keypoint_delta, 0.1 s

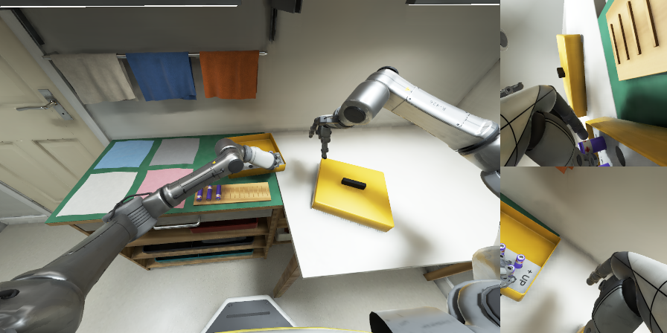R 246 386 492, 0 100 0, -6 0 100, 74, tips 9 -10 133, 17 112 134, 7 47 80, -11 44 71. L 97 500 531, 44 53 73, -86 0 52, 10, tips 15 -32 134, 16 -71 136, 7 -46 79, -11 -44 71. Base. Head -4 45. Camera 563, 0 71 70, 100 0 0

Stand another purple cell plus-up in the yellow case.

R500500500500500505500500496t500500500i500500500m500500500r500500500 L499494499t500500500i500500500m500499502r500500500
